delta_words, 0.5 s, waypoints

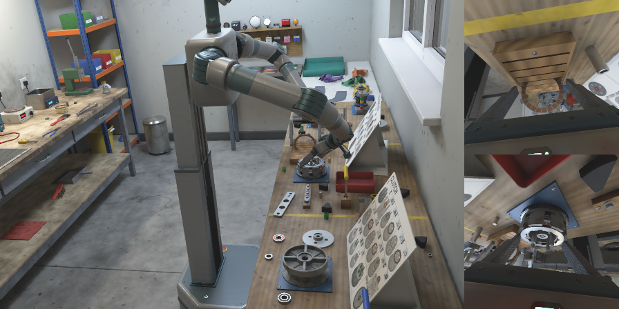R 283 872 1869, -42 70 58, -80 1 -59, 111. L 288 889 2109, -13 70 -70, 98 0 -19, 128. Base. Camera 953, -4 40 92, 100 10 0

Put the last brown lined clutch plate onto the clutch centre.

R away 1 open 17 L right 1 tipaway 0 close 29 B500500500
